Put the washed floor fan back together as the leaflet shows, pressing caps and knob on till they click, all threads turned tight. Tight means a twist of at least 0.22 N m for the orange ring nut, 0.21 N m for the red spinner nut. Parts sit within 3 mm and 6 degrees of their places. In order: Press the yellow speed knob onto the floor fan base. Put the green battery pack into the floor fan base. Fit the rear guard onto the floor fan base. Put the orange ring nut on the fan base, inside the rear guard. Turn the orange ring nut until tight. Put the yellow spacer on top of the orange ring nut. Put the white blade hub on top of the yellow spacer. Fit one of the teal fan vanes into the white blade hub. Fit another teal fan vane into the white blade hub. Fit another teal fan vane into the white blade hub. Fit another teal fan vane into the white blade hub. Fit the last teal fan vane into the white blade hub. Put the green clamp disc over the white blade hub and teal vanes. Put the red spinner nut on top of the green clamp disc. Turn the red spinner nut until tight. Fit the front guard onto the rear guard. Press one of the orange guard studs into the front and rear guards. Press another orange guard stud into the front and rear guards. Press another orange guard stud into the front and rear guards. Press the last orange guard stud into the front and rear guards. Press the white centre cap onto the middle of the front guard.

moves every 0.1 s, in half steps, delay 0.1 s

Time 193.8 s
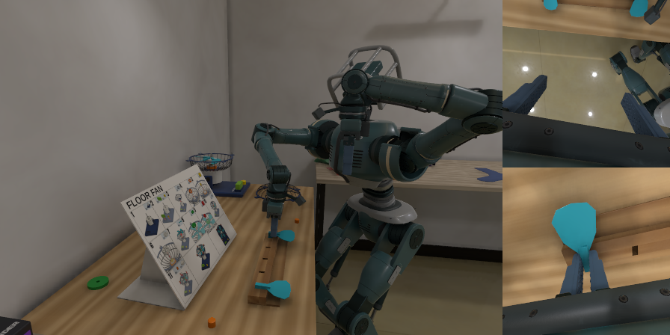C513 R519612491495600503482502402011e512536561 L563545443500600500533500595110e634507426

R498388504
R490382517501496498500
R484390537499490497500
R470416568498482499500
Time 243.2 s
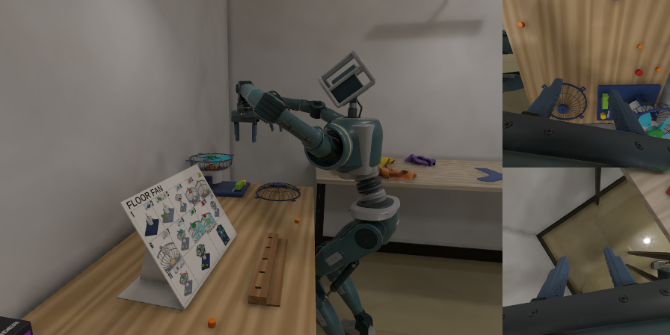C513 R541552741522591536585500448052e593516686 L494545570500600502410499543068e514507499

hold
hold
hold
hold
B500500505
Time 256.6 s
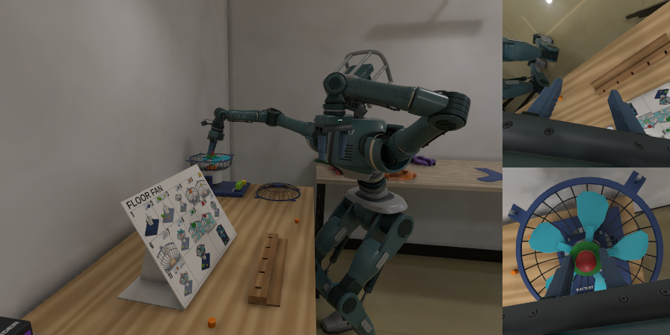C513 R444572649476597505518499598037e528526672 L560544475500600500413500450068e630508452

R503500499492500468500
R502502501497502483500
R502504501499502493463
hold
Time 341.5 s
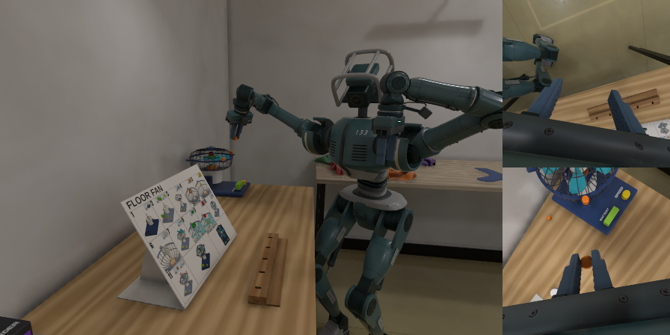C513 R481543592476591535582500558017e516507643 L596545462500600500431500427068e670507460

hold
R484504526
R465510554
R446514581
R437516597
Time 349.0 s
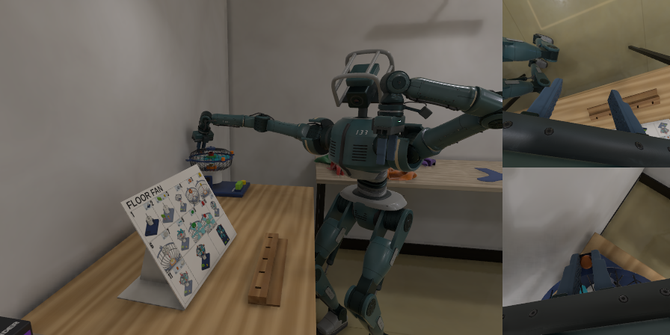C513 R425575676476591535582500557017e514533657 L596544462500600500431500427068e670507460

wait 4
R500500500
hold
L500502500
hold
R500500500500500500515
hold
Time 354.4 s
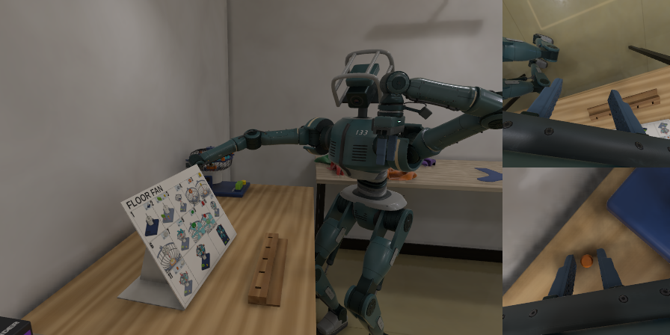C513 R420621607471591531573500568032e501549621 L596545462500600500431500427068e670507460

R500512500
R500510500
R500500500
hold
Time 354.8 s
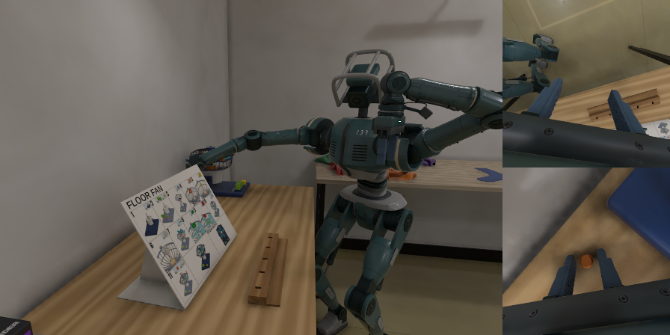C513 R420622607471591531573500568032e501550620 L596545462500600500431500427068e670507460

hold
hold
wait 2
R499496502501502498500
R499494502501502498468
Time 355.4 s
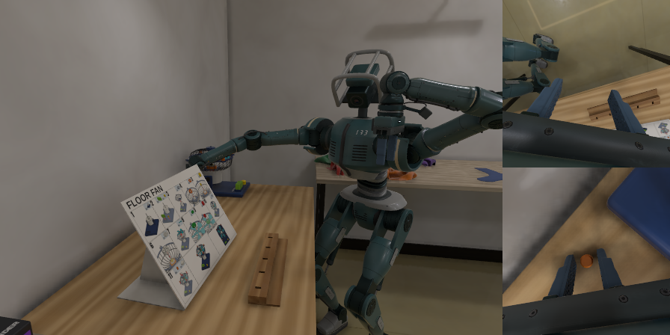C513 R420622607471591531573500568032e501550620 L596545462500600500431500427068e670507460

R500496500
hold
hold
hold
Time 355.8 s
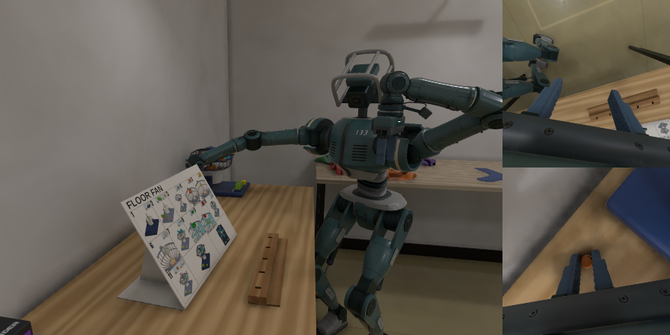C513 R420621607472591531574499568018e501550620 L596545462500600500431500427068e670507460

hold
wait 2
R510468498500516500500
R522438495498536499500
R537434490496566498500
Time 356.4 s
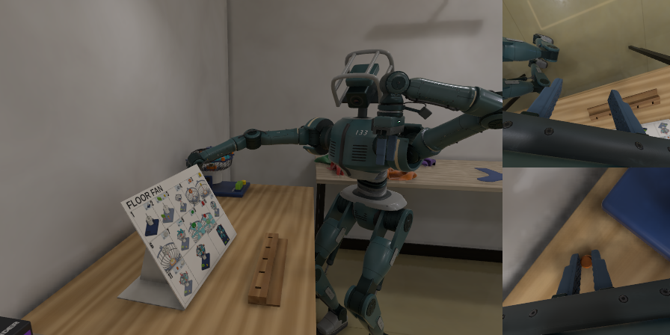C513 R421617607474591533579500562017e501549620 L596545462500600500431500427068e670507460

R550450485496588498500
R556460481496598500500
R559466480494600499500
R558468478493602501500
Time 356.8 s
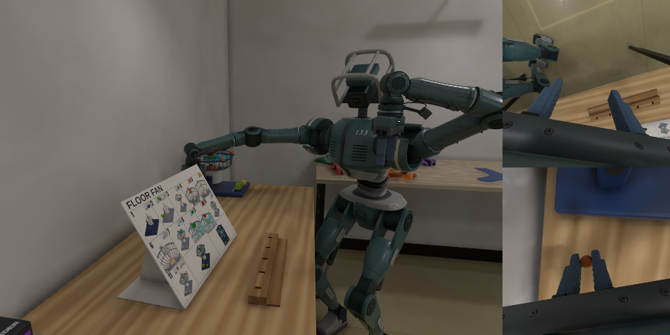C513 R432606604499592539600500502017e501545613 L596545462500600500431500427068e670507460

R557470475495602502500
R557468475495602502500
R555468474495602502500
R553468475496602505500
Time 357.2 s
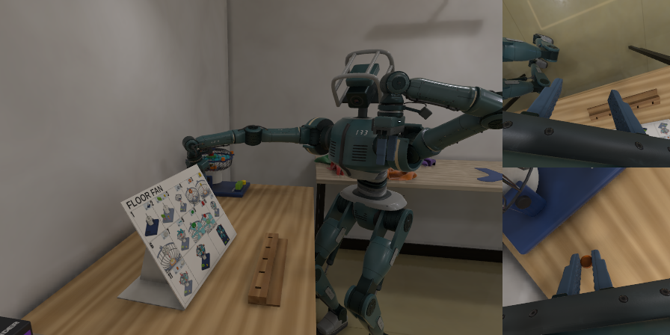C513 R444599598523594525574500433017e501543611 L596545462500600500431500427068e670507460

R552468473498602505500
R549468474498602504500e511474584
R545468472498602504500e517478584
R542468475498600504500
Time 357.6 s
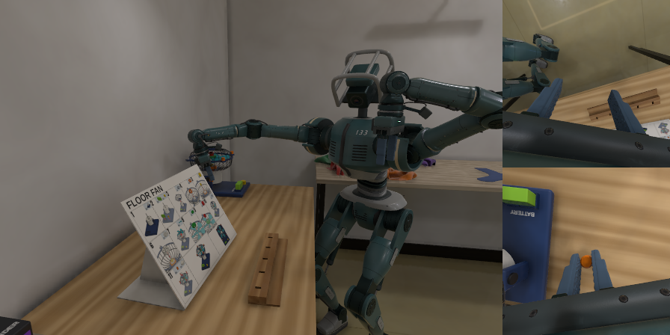C513 R455592593531595503508500400017e502538628 L596545462500600500431500427068e670507460

R538466478498602504500
R532466482500602504500
R529466484501602503500
R523464488502602501500
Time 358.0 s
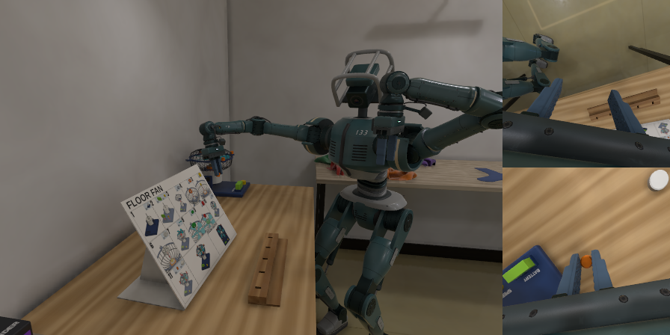C513 R463584588521596482438499422017e507536645 L596545462500600500431500427068e670507460

R518464495502602501500
R507464503502602501500
R497462512500602500500
R481460524498602499500e520494529
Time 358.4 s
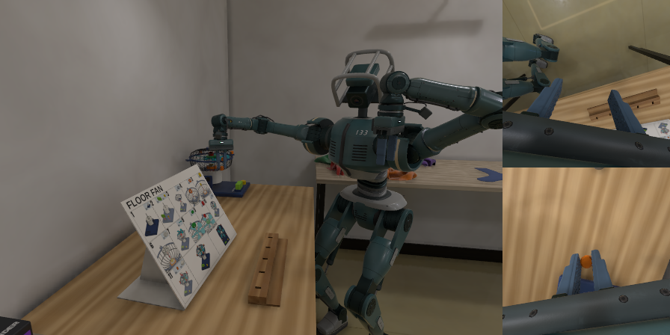C513 R466577588502597474401499485017e513536657 L596545462500600500431500427068e670507460

R464458537496598498500e518492523
R436460555494584499500
R411464572494570504500
R400470578493552506500
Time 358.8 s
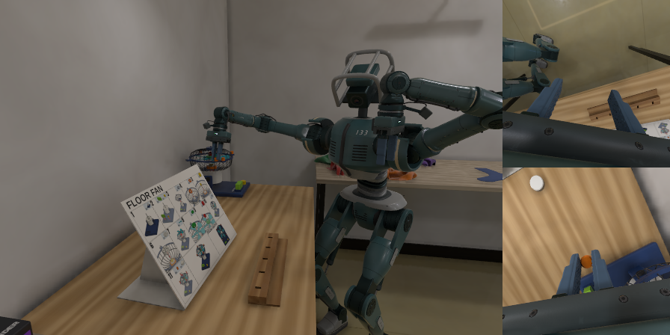C513 R455568597485596475414500550017e516535661 L596545462500600500431500427068e670507460

R397474579492536508500
R395478578494528508500
R398480577494526508500
R404486573496524509500
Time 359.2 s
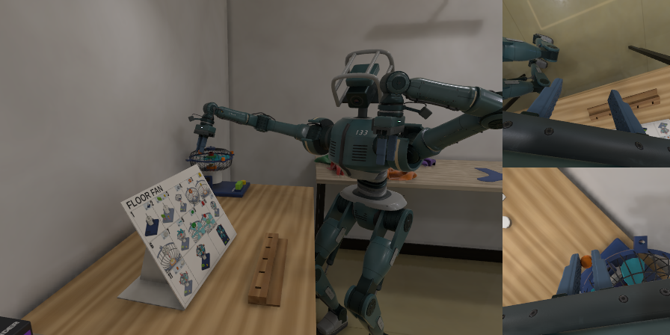C513 R433562614474593475431500572017e514533658 L596545462500600500431500427068e670507460

R411496568496524509500e474478445
R432518549497518507500e479488454
R461542529500510504500
R481546513
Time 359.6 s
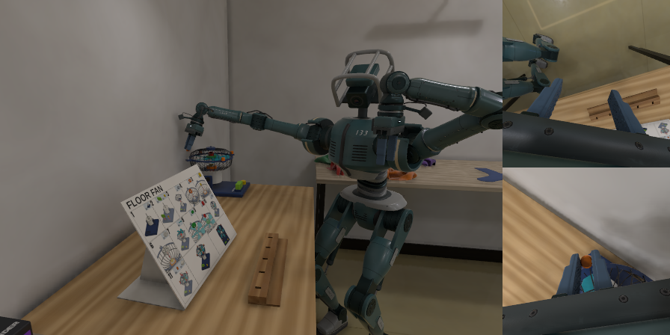C513 R417563627466591476443500582017e509530648 L596545462500600500431500427068e670508460

R493524506
R500504500499500502500
hold
R500500500
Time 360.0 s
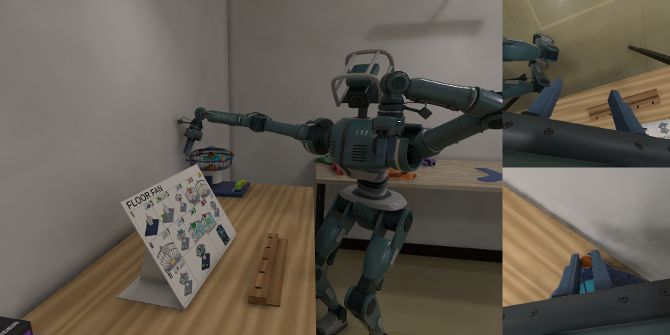C513 R416568628465591477443499582017e508532647 L596545462500600500431500427068e670507460

hold
hold
hold
hold
R504504500
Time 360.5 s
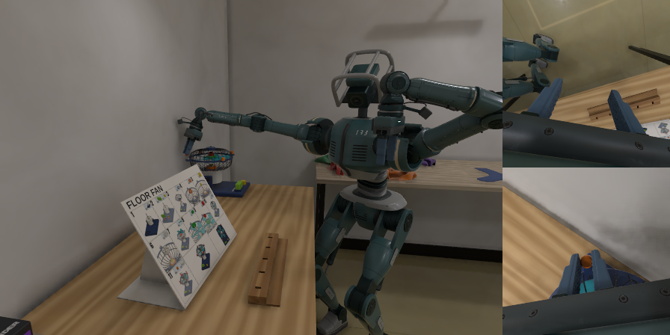C513 R416568628465591477443499582017e509532647 L596545462500600500431500427068e670507460

R506508501
R505508504
R505508504
R504510502
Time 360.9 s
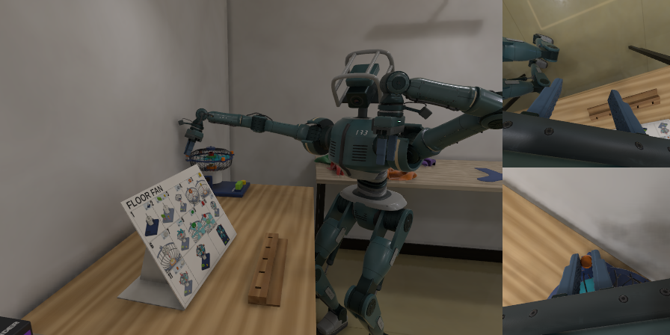C513 R417570628465591477443499582017e509533649 L596545462500600500431500427068e670507460

R502510501
R500510500
R500510500
R501512498
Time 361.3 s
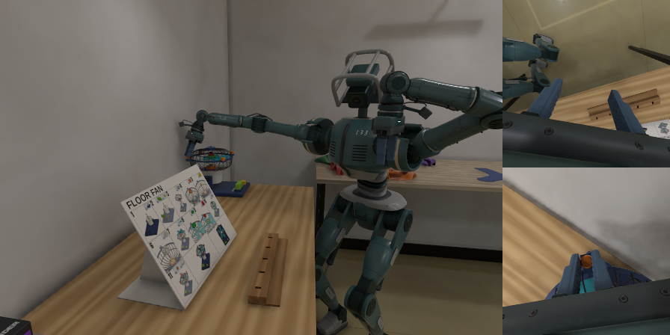C513 R417572628465591477443499582017e510533651 L596545462500600500431500427068e670507460

R499512497
R498506499
hold
hold
hold
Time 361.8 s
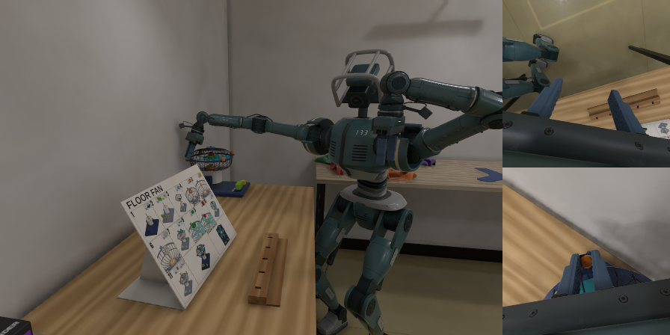C513 R417573629465591477443499582017e510534651 L596545462500600500431500427068e670507460

R499504497
R499510497
R499514497
R498518499
R498524499
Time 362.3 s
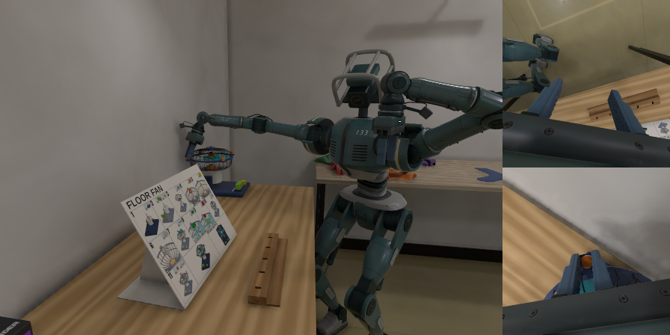C513 R417573629464590477444499583017e510534652 L596545462500600500431500427068e670507460

R498528499
R498532499
R499536497
R499540497
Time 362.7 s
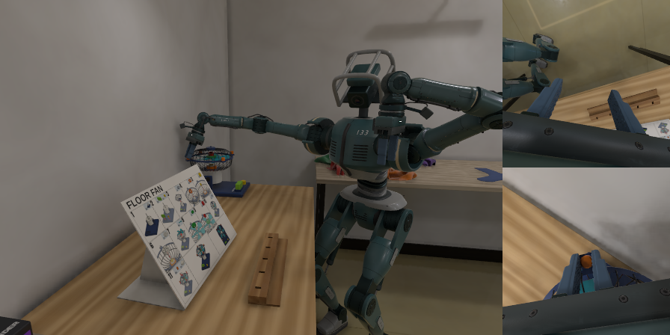C513 R417574629463590476444499583018e510535652 L597545462499600500431500427068e670507460

R499540497
R500544500
R500548500
R500554500
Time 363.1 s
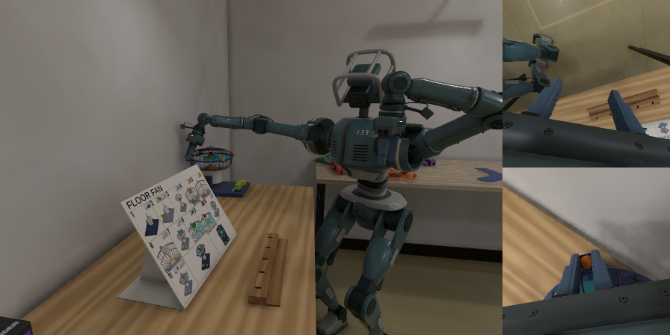C513 R417574629462589475444499583017e511535653 L597545462499600500431500427068e670507460

R494508499501500498500
hold
R494508499
hold
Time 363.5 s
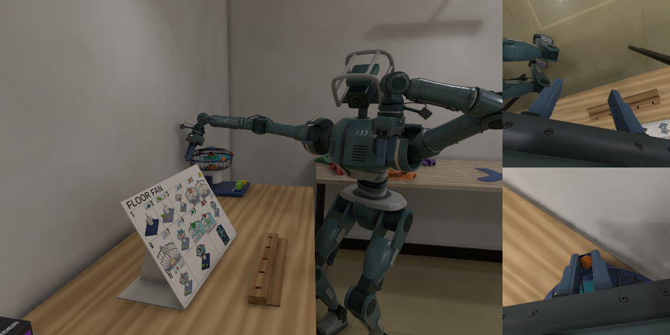C513 R417574629463590475444500583017e511535653 L596545462500600500432500427068e670508460

hold
hold
R494504499
R494502499
hold
R494500499
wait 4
R494498499
hold
hold
hold
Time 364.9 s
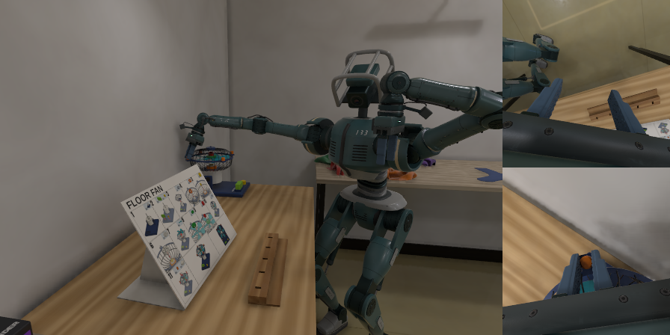C513 R417574629463590475444500583017e511535653 L596545462500600500431500427068e670507460

hold
hold
R500502500500500500500
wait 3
R500500500
hold
hold
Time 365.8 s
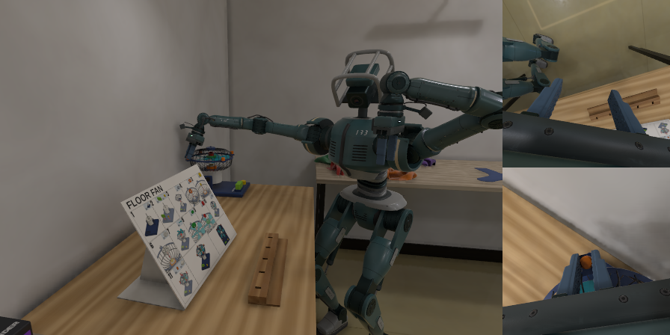C513 R417574629463590475444500583017e511535653 L596545462500600500431500427068e670507460

hold
R500500500500500500515
hold
hold
hold
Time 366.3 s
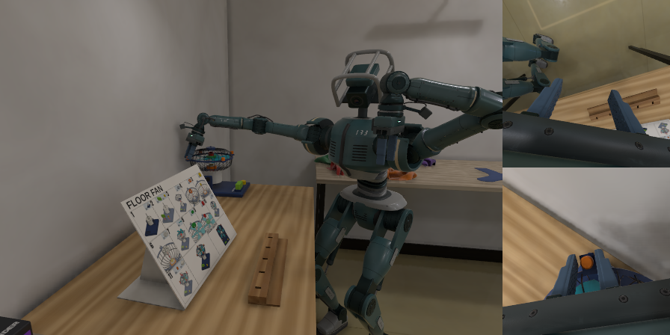C513 R417574628463590475444500583031e511535653 L596545462500600500431500427068e670507460

R501494498
R501468492502498501500
R505450478503494499534
R521476442504488495500
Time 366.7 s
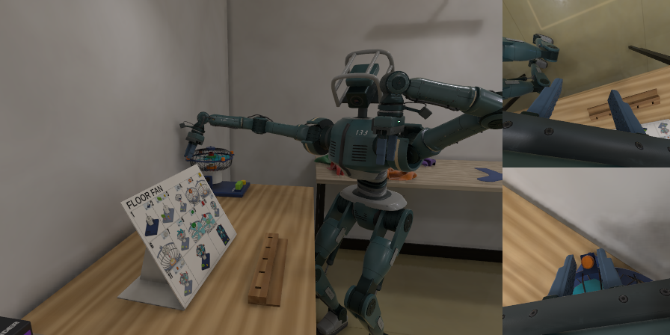C513 R417572628463590475444499583032e511534653 L596545462500600500431500427068e670507460

R538512410506480492500
R545536398509476489500
R545542398509476489500
R544544395509476489500
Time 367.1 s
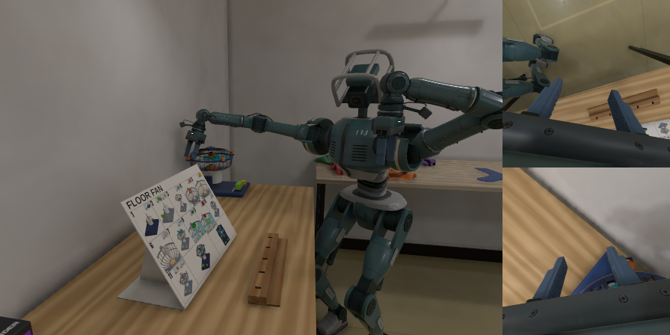C513 R424571612471593476433499574064e510533650 L596545462500600500431500427068e670507460

R544544395509476491500
R545542399510476491500e486496459
R545542398510476491500
R545540398510476491500
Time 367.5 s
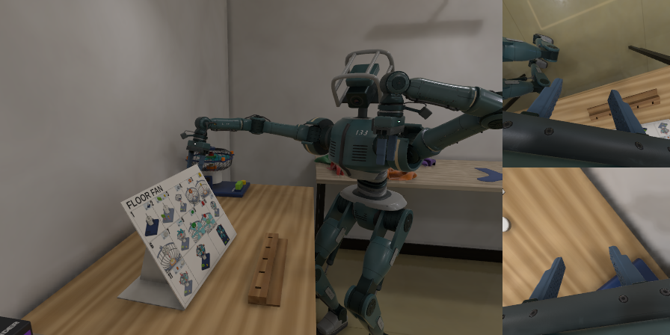C513 R434581589482596479421499561066e506534642 L596545462500600500431500427068e670507460

R545542398512476492500
R543542399512478492500
R543542399511478494500
R542542400511476494500
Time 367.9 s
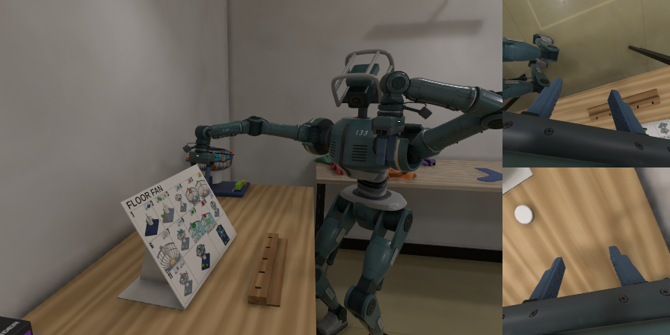C513 R443590567491598485411499546066e502534627 L596545462500600500431500427068e670507460

R544540401511476494500
R542540400513476495500
R541546402512478497500
R535562417510480498500
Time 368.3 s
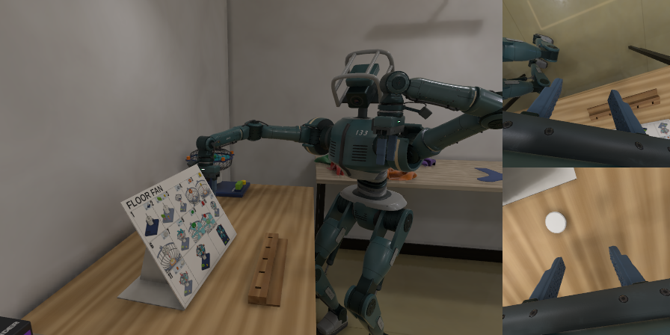C513 R453599545497600494404499530066e502538607 L596545462500600500431500427068e670507460

R527574435509484500500
R514572463
R504558486502498501500
R500532500
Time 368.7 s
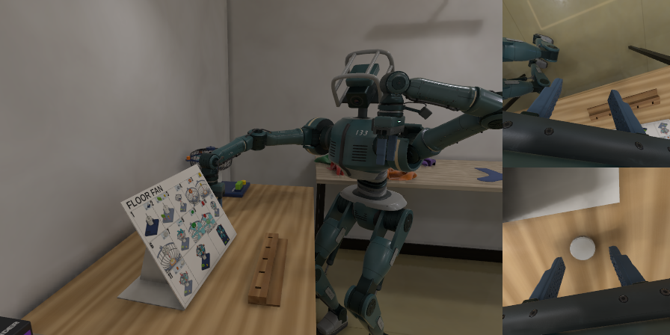C513 R459613531499600500402499519066e505546589 L596545462500600500431500427068e670507460

R500510500
hold
hold
hold
hold
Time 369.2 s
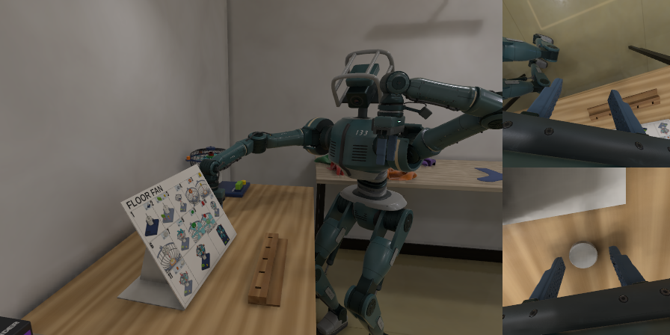C513 R459618531499600500402499519066e506549588 L596545462500600500431500427068e670507460

hold
R504500500499498497496
R508502501
R508510501
R504518502
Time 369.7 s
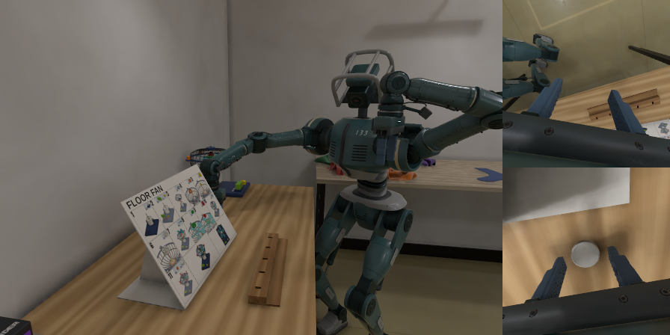C513 R460618531500600499402500518062e506548589 L596545462500600500431500427068e670508460

R502522501501500498500
R500520500
R501512498
hold
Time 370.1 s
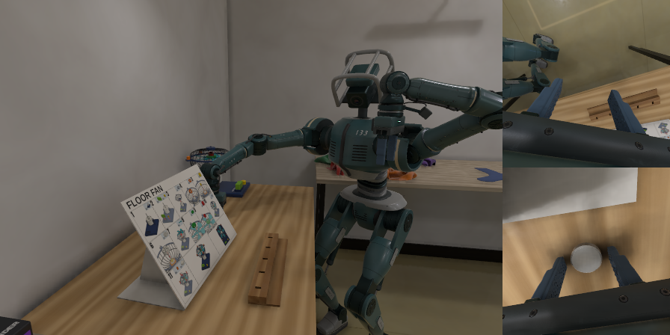C513 R460622531501600500402501518062e506551588 L596545462500600500431500427068e670508460

hold
R500500500500500500460
R500500500500500500460
R500500500500500500460
R500500500500500500460
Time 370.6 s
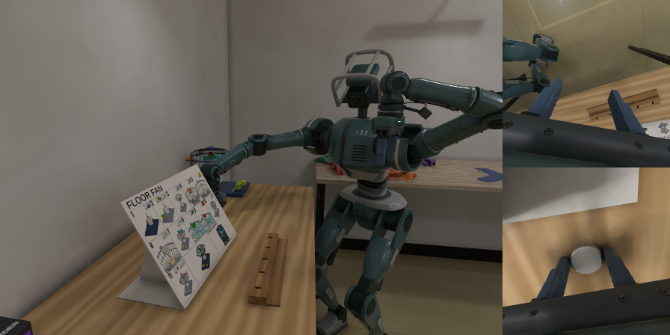C513 R460622531501600500402501518047e506551588 L596545462500600500431500427068e670508460

R500500500500500500460
R500500500500500500490
R500500500500500500490
R500500500500500500490
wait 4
R499468508500502500500
R497436523500504500500
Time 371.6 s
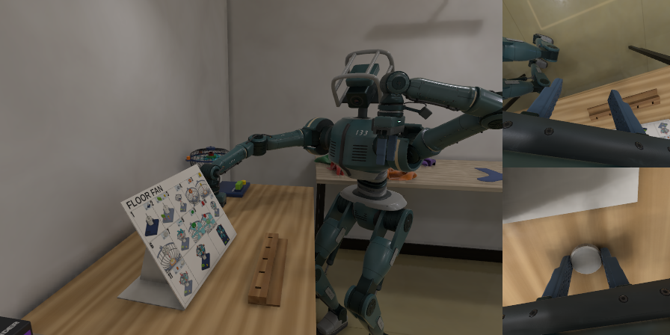C513 R460622531501600500402501518043e506551588 L596545462500600500431500427068e670507460

R491422555500506500500
R491430585500510500500e479442598
R487434604500512500500e484450609
R488436606499512497500e495458605
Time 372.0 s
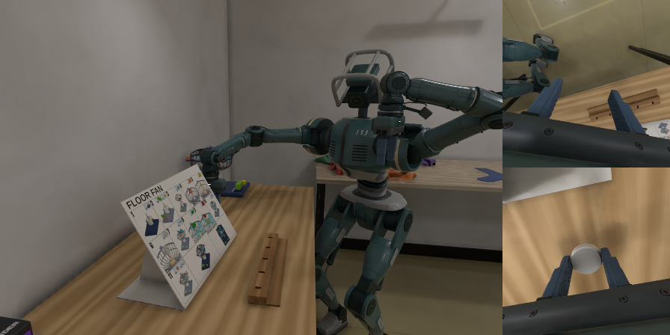C513 R459608542499600500403500522043e502541602 L596545462500600500431500427068e670507460

R488438606501512498500e500472594
R488438606501512498500e508474591 L500500500
R486436605501512498500
R486436605501512498500
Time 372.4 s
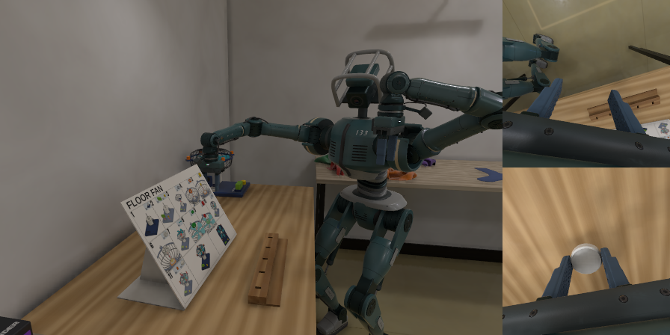C513 R456594565500600499405500531043e502533624 L596545462500600500431500427068e670508460

R486438605500512500500
R488438606500512500500
R488436606502512501500
R486436605503512499500
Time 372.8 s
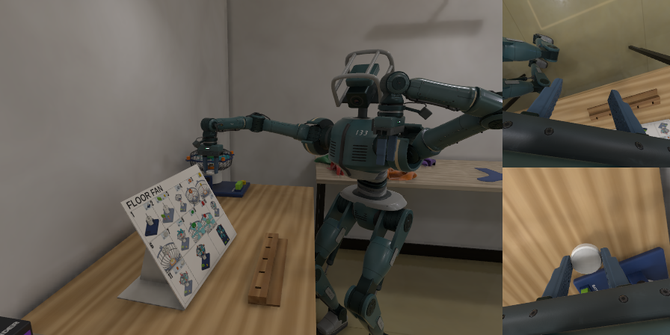C513 R453580588500600499408501540043e506530641 L596545462500600500431500427068e670508460

R486438605501512498500
R487438604500512500500
R487438604502512501500
R486438605502512501500
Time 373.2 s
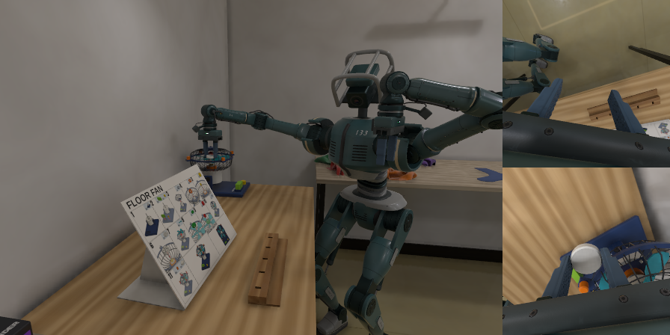C513 R450567611500600499412501548043e511529652 L596545462500600500431500427068e670508460

R486438605500514500500
R486440605500512500500
R486460605503512499500
R487488597503512499500
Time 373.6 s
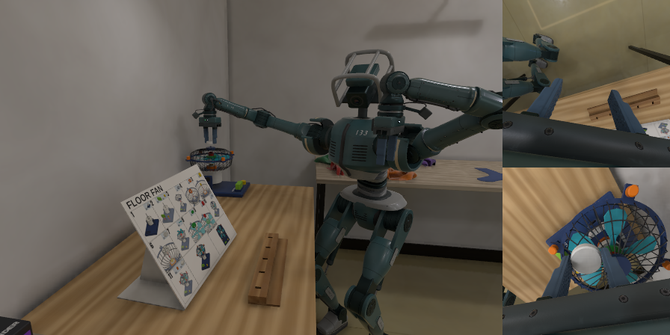C513 R447553634500600498417501556043e514527655 L596545462500600500431500427068e670508460

R491526564502508501500e508504517
R496550529
R497538507
R498514499
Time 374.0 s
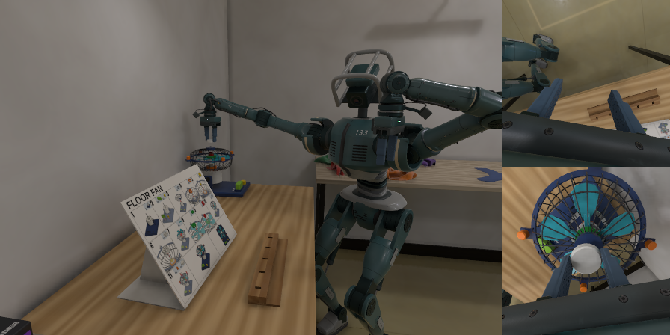C513 R446557648500600499420501560043e515527658 L596545462500600500431500427068e670508460

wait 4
R500500500
hold
hold
R500502500
R497506501
